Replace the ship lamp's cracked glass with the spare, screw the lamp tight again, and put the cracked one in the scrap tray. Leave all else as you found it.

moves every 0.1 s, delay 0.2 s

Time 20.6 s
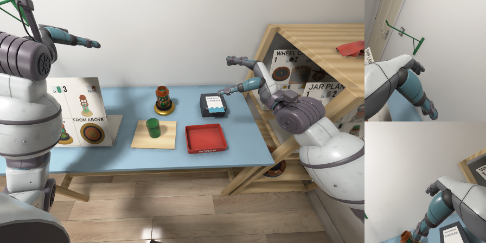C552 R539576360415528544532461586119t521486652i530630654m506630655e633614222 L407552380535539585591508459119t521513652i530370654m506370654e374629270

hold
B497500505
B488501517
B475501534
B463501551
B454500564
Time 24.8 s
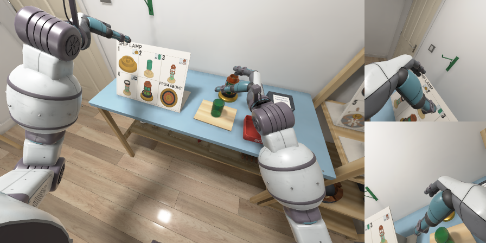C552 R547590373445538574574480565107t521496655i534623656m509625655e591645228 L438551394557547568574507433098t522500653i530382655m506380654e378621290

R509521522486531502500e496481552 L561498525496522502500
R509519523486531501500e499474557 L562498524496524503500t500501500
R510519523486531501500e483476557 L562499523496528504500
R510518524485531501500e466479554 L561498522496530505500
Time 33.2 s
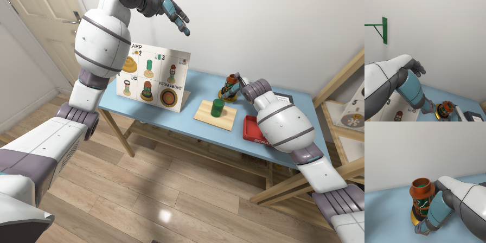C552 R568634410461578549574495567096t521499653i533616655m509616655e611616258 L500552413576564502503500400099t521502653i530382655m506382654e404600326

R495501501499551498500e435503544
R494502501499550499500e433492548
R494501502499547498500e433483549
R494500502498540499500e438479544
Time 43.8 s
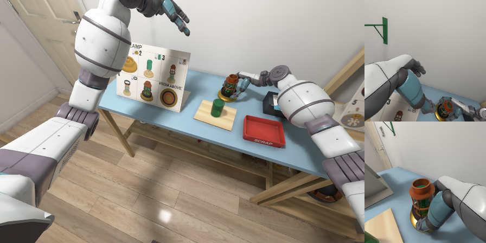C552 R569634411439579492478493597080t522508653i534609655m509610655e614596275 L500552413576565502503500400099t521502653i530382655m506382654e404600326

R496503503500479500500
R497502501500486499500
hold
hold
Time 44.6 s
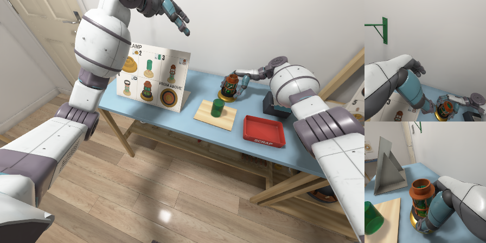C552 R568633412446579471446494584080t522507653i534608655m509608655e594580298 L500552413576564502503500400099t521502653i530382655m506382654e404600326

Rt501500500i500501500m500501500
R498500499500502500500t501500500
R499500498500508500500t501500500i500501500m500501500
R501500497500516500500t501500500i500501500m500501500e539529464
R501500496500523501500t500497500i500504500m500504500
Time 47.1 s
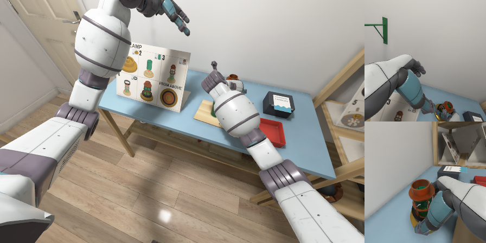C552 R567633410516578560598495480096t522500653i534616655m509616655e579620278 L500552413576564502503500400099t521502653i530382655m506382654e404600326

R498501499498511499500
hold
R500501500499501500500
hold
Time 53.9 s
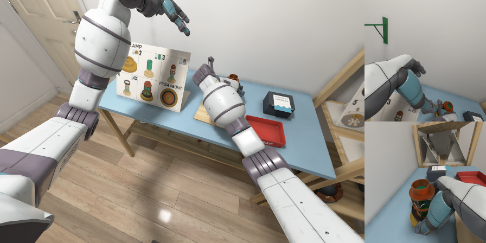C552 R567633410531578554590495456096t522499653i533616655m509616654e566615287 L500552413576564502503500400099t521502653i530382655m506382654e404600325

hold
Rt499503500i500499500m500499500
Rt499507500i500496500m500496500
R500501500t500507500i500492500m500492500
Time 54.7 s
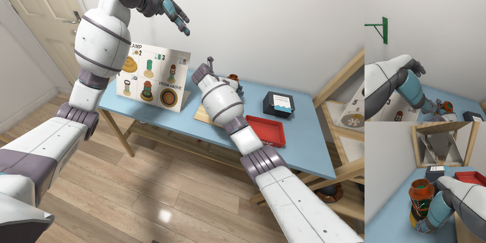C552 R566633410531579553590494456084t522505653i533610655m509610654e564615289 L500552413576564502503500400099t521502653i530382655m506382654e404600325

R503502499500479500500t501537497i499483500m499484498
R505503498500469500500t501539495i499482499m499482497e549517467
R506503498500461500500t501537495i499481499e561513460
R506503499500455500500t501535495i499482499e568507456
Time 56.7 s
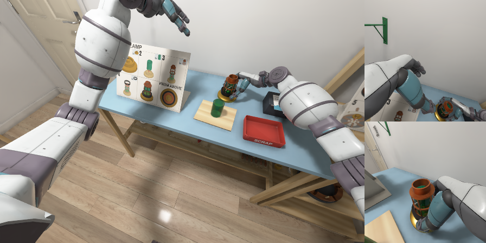C552 R568633411439579495484494599080t522509653i534610655m509610654e618595273 L500552413576565502503500400099t521502653i530382655m506382654e404600326

R497500503500477500500
R497500502500482500500
R497500500500490500500
hold
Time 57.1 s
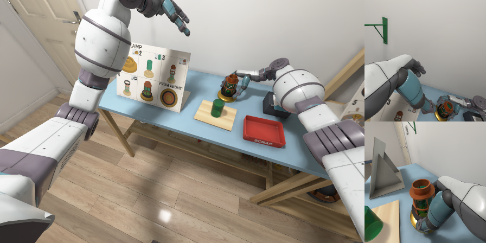C552 R568633411444579474451494587080t521509653i534609655m509610654e601585291 L500552413576565502503500400099t521502653i530382655m506382654e404600325

hold
hold
R500500500t503528497
hold
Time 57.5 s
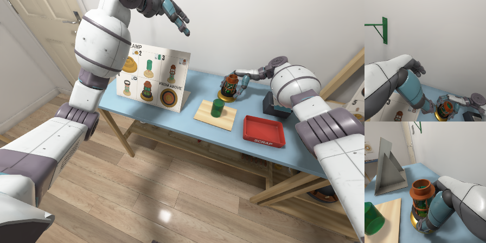C552 R568633411445579471446494584080t520508653i534609655m509610654e595580297 L500552413576564502503500400099t521502653i530382655m506382654e404600325

hold
hold
Rt503527498i498486499
R499500500t501513500i499493500m500493499
R500498500500499500500t499500500i501500500m500500501
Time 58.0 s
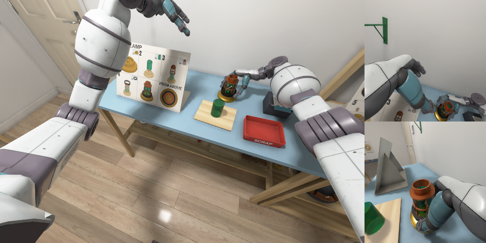C552 R568633411445579471446494584080t521508653i534609655m509609654e595580298 L500552413576564502503500400099t521502653i530382655m506382654e404600325

R505490502500501498500t500499500i500501500m500501500
R510481505500504495500
R513476504500508491500t501500500i500501500m500501499
R511474501501511488500t500499500i500502500m500501500
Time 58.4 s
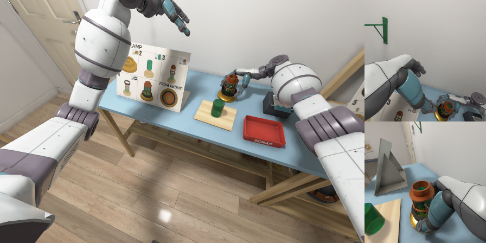C552 R569631412447580471447495584084t521506653i534610654m509611655e595579298 L500552413576564502503500400099t521502653i530382655m506382654e404600325

R509476497501513486500t500494500i500505500m500505500
R505478495502514485500t500493500i500507500m500506500
R501481494502514484500i500504500m500504500
R497485495502513485500e528486483
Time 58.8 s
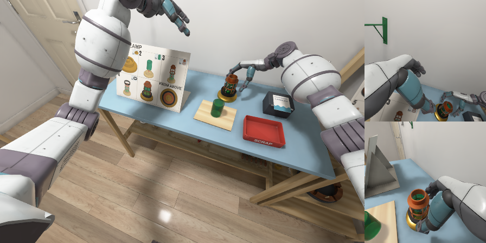C552 R574621413457588479460502592091t521503653i534614655m509614654e608579290 L500552413576564502503500400099t521502653i530382655m506382654e404600326

R495487496503511487500e521486488
R494489496503510488500
R492489495503511488500
R488488496504512487500
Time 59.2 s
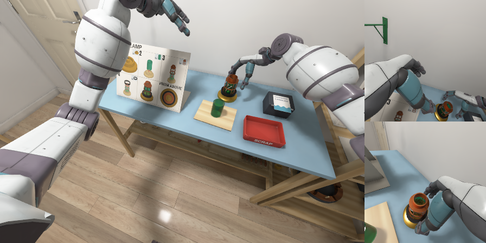C552 R574615411474596489478506597097t521499653i534617655m509617654e620575282 L500552413577564502503500400099t521502653i530382655m506382654e404600325

R485487498505511487500
R483488500505508489500
R486490501504506492500
R492495501
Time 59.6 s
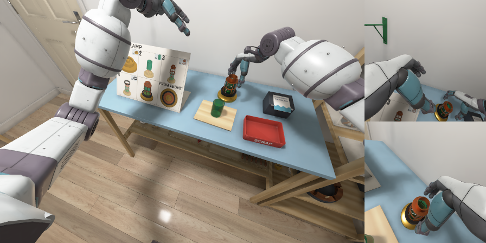C552 R570611410490599497494502600097t521499653i534617655m509617654e623570281 L500552413576564502503500400099t521502653i530382655m506382654e404600326

hold
R501501500
hold
Rt501502500i499499500m500499500
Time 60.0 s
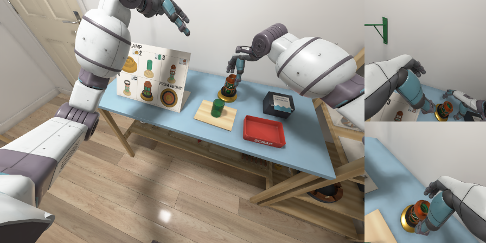C552 R567609411495600500498500600097t521499653i534617655m509617654e623569282 L500552413576564502503500400099t521502653i530382655m506382654e404600325

R500500501t501506500i499495500m500495500
R501501502t500509500i500492500m500492500
R502502502t500510500i500490500m500490500
R502502502t500511500i500490500m500490500
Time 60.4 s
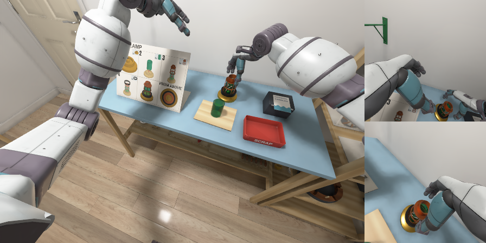C552 R567609411495600500498500600090t522503653i533613655m509614654e623569282 L500552413576564502503500400099t521502653i530382655m506382654e404600326

R501502502t500511500i500489500m500489500
Rt500511500i500489500m500489500
Rt500510500i500489500m500489500
Rt500509500i500489500m500489500
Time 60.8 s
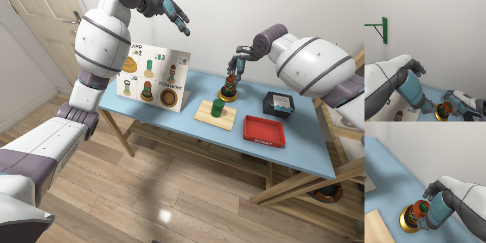C552 R568609412495600500498500600063t521516653i534600655m509600654e622569282 L500552413576564502503500400099t521502653i530382655m506382654e404600325

R500501500t500509500i500489500m500489500
Rt500509500i500495500m500494500
Rt500498500i500499500m500499500
Rt500506499i499496499m500497499
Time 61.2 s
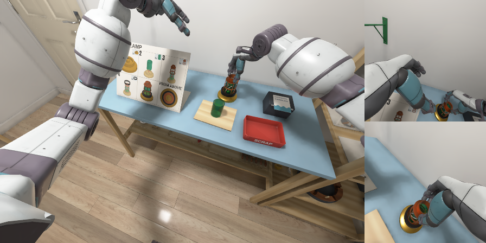C552 R568609412495600500498500600041t521526653i534587655m509587655e622569282 L500552413576564502503500400099t521502653i530382655m506382654e404600326

R500502500t501516496i499491498m499492497
Rt502525494i499487497m499488496
hold
R501502500t502525494i498486497m500487496
hold
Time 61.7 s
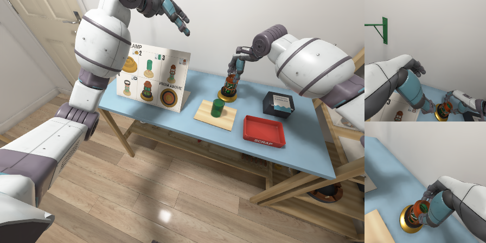C552 R568610412495600500498500600038t522527653i534586655m509586654e622569282 L500552413576564502503500400099t521502653i530382655m506382654e404600326

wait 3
R500502500499499500500
hold
R500501500500498500500
R500498500500497500500
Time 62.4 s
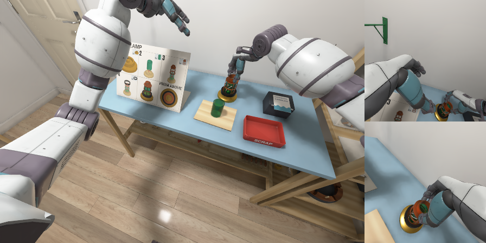C552 R568610412494600500497500600038t522527653i534585655m509586654e622569282 L500552413576564502503500400099t521502653i530382655m506382654e404600326

R500496500500496500500
R500494500500496500500
R500493500500496500500
R501493500500497500500
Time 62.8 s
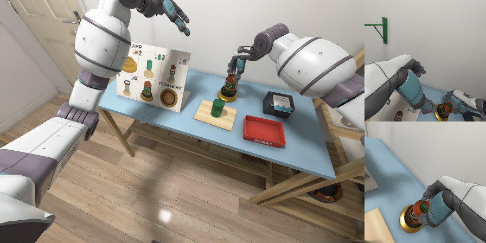C552 R568609412495600500493500600038t521527653i534585655m509586654e622569282 L500552413576564502503500400099t521502653i530382655m506382654e404600325

R501495500500498500500
hold
hold
hold
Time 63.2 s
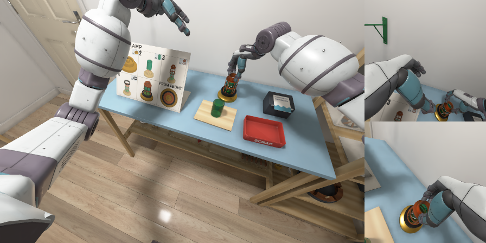C552 R568608412495600499490500599038t522527653i534585655m509585654e622568282 L500552413576564502503500400099t521502653i530382655m506382654e404600325

hold
hold
hold
hold
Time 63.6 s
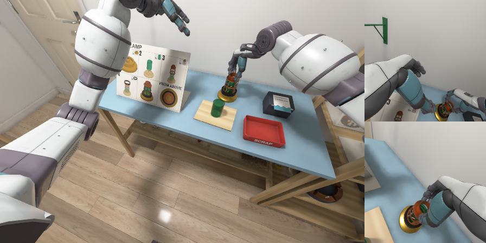C552 R568607412495600499489500599037t521527653i534584655m509585654e622568282 L500552413576564502503500400099t521502653i530382655m506382654e404600325

hold
R499489500e501492502 L508506498500499501500t500498500i500502500m500502500
R499479501e501487503 L518514497500498502500t500497500i500501500m500501500
R499470501e501484504 L530524495499497503500t500491501i500505501m500503500
R500469500 L537529494499496504500t500499500i500499500m500501500
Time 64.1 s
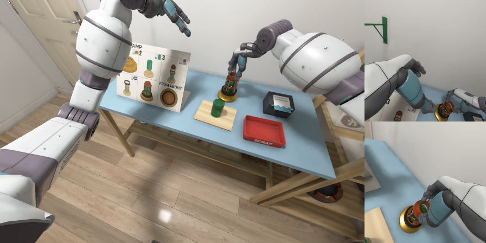C552 R568606412495600499489500599037t521527653i534584655m509585654e622567282 L501553413576565503503500400098t521501653i530383655m506383654e405600325

R500468500 L544535493500495505500i500500499
R501468500 L547537493500494505500i500499499
R503472500500502500500 L547540493500493504500t500502500
R507474501500506500500 L546541493501492503500
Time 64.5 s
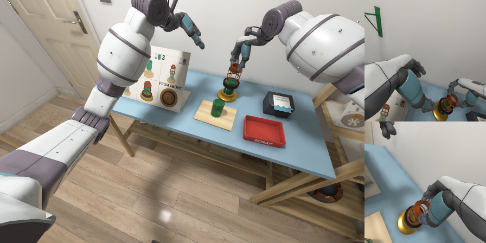C552 R568592412495600500489500599037t521527653i534584655m509585654e623561284 L517566411572569507510500400093t521498653i530385655m506385654e412604325

R517476504500513500500 L544542492501491501500
R527476506500519500500e503482500 L541544492502489499500e530525484
R532475507500522499500 L538548491502488497500e527530478
R531475507500522499500 L534549489503487495500e526533473
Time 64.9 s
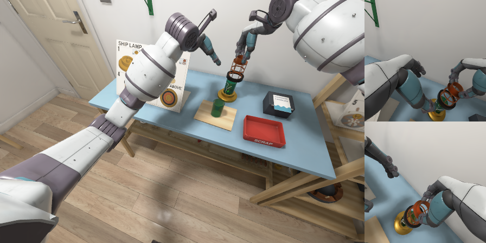C552 R571583412494600500498500600037t521527653i534584655m509585654e623556285 L533580409569571514519500402094t521499653i530385654m506385654e425613322

R524480506500518499500 L527548488502488493500e524534469
R517485505500513499500 L521541490502489493500e520531469
R508492502500507499500 L515531492502491494500e515523475
L510522494501494495500
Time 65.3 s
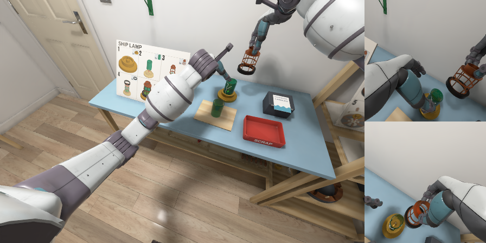C552 R584573415495600501529500596037t521527653i534584655m509585654e623549286 L547602405570566529537501407094t521499654i530385654m506385654e436625312

R500500500 L505511497501497497500
hold
hold
hold
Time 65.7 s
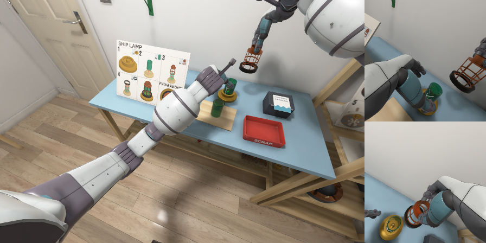C552 R585572416495600502533500594037t521527653i534584655m509585654e623548286 L551610403571561535544500410094t521499654i530385654m506385654e440633304

L501501501t500501500i500501500
L507508506t500498500i500505500m500504500
L515517511t500494500i500508500m500507500e510498502
L523525515t500490500i500510500m500510500e507491511
L527527517t500490500i500511500m500511500e508488514
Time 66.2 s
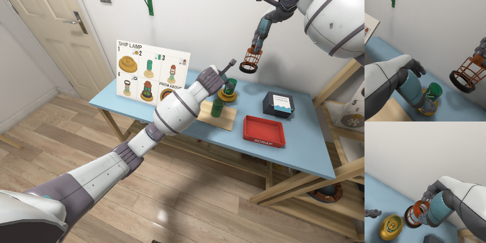C552 R585572416495600502533500594037t521527653i534584655m509585654e623548286 L552611404571561535544500410093t521500654i530386654m506385654e441633304

L523524515500501500500t500490500i500511500m500511500
L518517510t500490500i500511500m500511500
L510509505t500491500i500510500m500511500e505497504
L504502501500499500500t500491500i500505500m500505500e498494507
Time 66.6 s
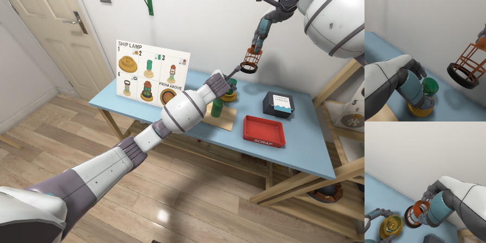C552 R585573416496600502533500594037t521527653i534584655m509585654e623548286 L562621410571561534543500410068t521488654i530400654m506399654e445629308

Lt500497500i500499500m500504500e494493508
Lt500497499i500502499m500501499e493494507
Lt501492499i500507499m500503499
Lt501487498i500510499m500505499
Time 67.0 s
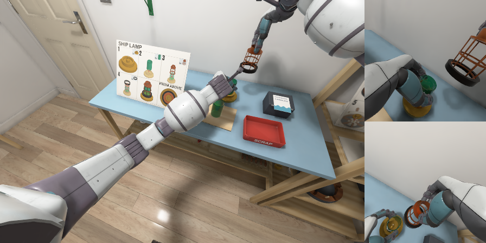C552 R585572416495600502533500594037t521527653i534584655m509585654e623548286 L564623412571561535544500410053t521481654i530407655m506407655e446627310

Lt501487498
L500499500500499500500t501484498i500510499m500507499
L500500500i500511499
Li500511498
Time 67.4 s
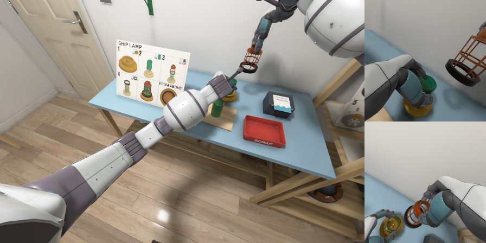C552 R585572416495600502533500594037t521527653i534584655m509585654e623548286 L564623411571561535544500410051t521480653i530409654m506408654e444626311

hold
L500495499
L500485499
L500476500e500491508
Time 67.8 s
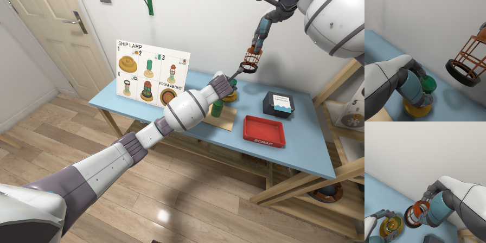C552 R585572416495600502533500594037t521527653i534584655m509585654e623548286 L564623412571561535545500410050t521480653i530410655m506409655e445626311

L499472501e500489510
L496477506e500490510
L492486514500499500500e499492509
L486494526500497500500e498491509
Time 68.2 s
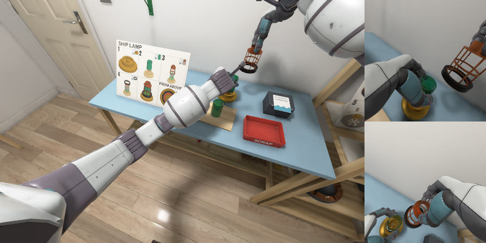C552 R585572416495600502533500594037t521527653i534584655m509585654e623548286 L564615412571561535545500410050t521480653i530410654m506409655e445624313

L482500537500496500500e499489509
L480507543500493500500e504490508
L482515545500489500500e512492506
L484522543500485500500e519495504
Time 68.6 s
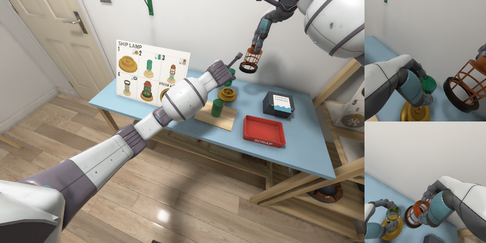C552 R585572416495600502533500594037t521527653i534584655m509585654e623548286 L560612421570561537547500412050t521480653i530410654m506409655e445620317

L485526541501484500500e523495503
L485526534501485500500
L487523526501488500500
L490517517500492500500
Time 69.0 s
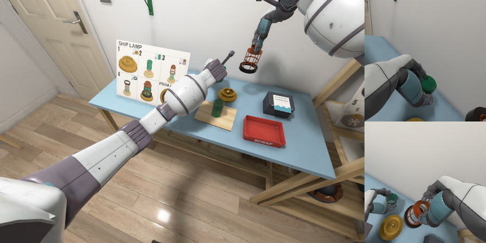C552 R585572416496600502533500594037t521527653i534584655m509585654e623548286 L552619439562561549562500421050t521480653i530410654m506409655e451617319

L495514508500495500500
L499511502
L500510499
L500505500
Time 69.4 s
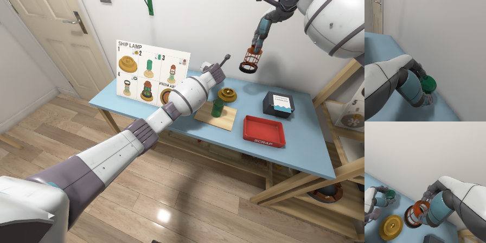C552 R585572416496600502533500594037t521527653i534584655m509585654e623548286 L548627448556561556571499429050t521480653i530410654m506409655e457616319

L500503499
hold
hold
hold
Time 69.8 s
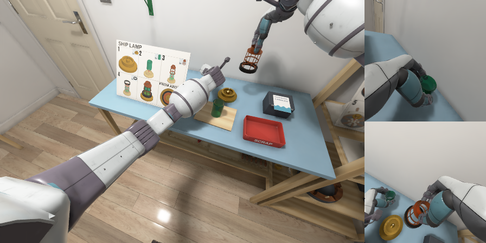C552 R585572416495600502533500594037t521527653i534584655m509585654e623548286 L548630448556561556571500430050t521480653i530410654m506409655e457617318

Lt501488499i499507499m500505499
L500500500500499500500t500496500i500502500m500502500
Lt500501500i500499500m500499500
hold
Li500499500m500499500
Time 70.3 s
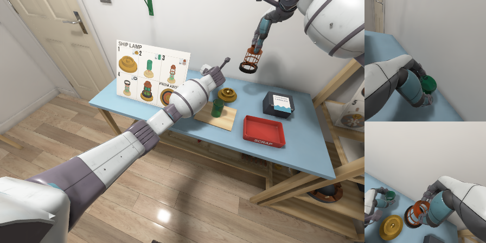C552 R585572416495600502533500594037t521527653i534584655m509585654e623548286 L548630448555561557572500430051t521481653i530410655m506409655e457617318

R500499500 L500498500t500500499i500499500m500499500
L498490498t500502500i500497500m500496500
L496482495t500506500i500491500m500492500e493498503
L495480488499503501500t500508500i500489500m500490500e485500502
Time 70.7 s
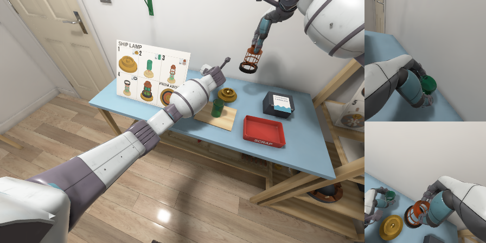C552 R585572416495600502533500594037t521527653i534584655m509585654e623548286 L548630448555561557572500431055t521483653i530408655m506407655e458617318

L494483479499506503500t500509500i500488500m500489500e479504500
L492485466498509504500t500509500i500489500m500489500e470510495
L491484455497511503500t500510500i500489500m500489500e464513491
L490483446497512503500m500492500e460513489
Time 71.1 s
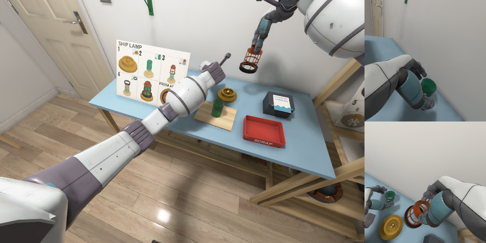C552 R585572416495600502533500594037t521527653i534584655m509585654e623548286 L546622441556563554568501427077t521492653i530394655m506394655e452618319

L489483442497513503500t500503500e459512488
L488484440497514503500e458510487
L487485439497514502500e458508487
L485487439498514501500e457507485
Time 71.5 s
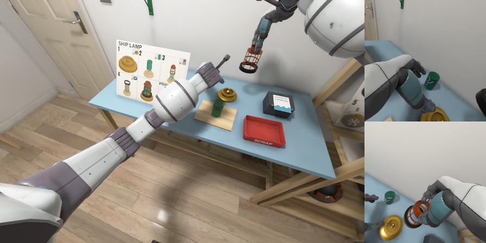C552 R585572416495600502533500594037t521527653i534584655m509585654e623548286 L542616419561567542556501417094t521500653i530385655m506385655e437623315

L483489439498514500500e456507483
L481493440499514498500e453507479
L479498441500513496500e450507474
L477506447501511496500e450508469
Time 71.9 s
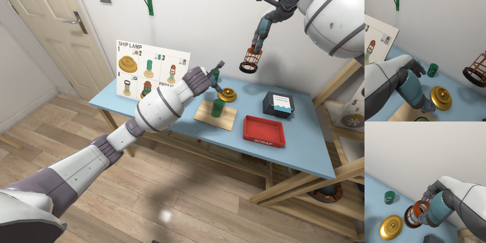C552 R585572416495600502533500594037t521527653i534584655m509585654e623548286 L536611394567569529540500408094t521499653i530385655m506385655e421626309

L478511455501509496500e455507468
L483513468501506496500e465506472
L488510479e476504479
L494506489
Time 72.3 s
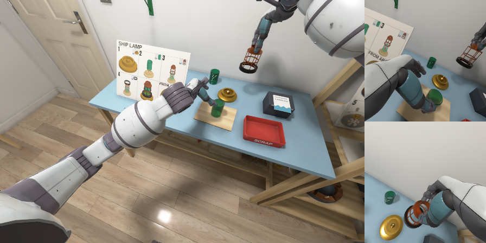C552 R585572416495600502533500594037t521527653i534584655m509585654e623548286 L528613374573565521527500404094t521499653i530385655m506385655e402629297

hold
L500501500
hold
hold
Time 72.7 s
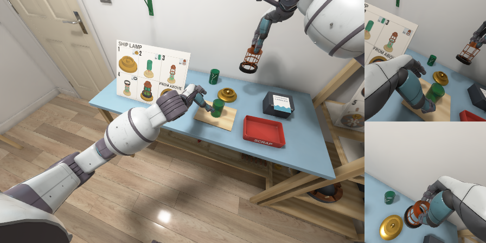C552 R585572416495600502533500594037t521527653i534584655m509585654e623548286 L526615370575563520526500403094t521499653i530385655m506385655e396631292

L506505502t500496500i500503500m500503500
Rm500489497 L514511504t500493500i500506500m500507500
L522517506t500490500i500509500m500510500
L525519507500501499500t500489500i500510500m500510500
